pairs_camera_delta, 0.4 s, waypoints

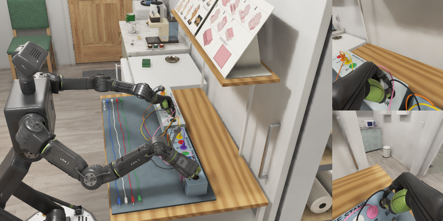R 124 256 1498, 35 46 81, 76 37 -54, 0, tips 15 36 124, 16 58 126, 6 45 62, -10 43 56, -22 42 51. L 36 15 1873, 49 84 23, -45 47 -75, 0, tips 14 -36 124, 16 -58 125, 7 -45 62, -10 -43 56, -22 -42 51. Base. Camera 1148, 2 -84 -54

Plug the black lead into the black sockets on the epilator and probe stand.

R: position x=+0 y=+9 z=+8 rotation rx=+0.0 ry=+0.0 rz=+0.0 grip=-1 thumb thumb_x=+2 thumb_y=+12 thumb_z=-4 index index_x=+2 index_y=-13 index_z=-4 middle middle_x=+0 middle_y=+0 middle_z=+0 ring ring_x=+0 ring_y=+0 ring_z=+0 little little_x=+0 little_y=+0 little_z=+0 | L: position x=-2 y=+11 z=+5 rotation rx=+0.0 ry=+0.0 rz=+0.0 grip=-1 thumb thumb_x=+2 thumb_y=-13 thumb_z=-4 index index_x=+2 index_y=+13 index_z=-5 middle middle_x=+0 middle_y=+0 middle_z=+1 ring ring_x=+0 ring_y=+0 ring_z=+0 little little_x=+1 little_y=+1 little_z=+0 | base forward=+0 left=+0 turn_left=+0.0
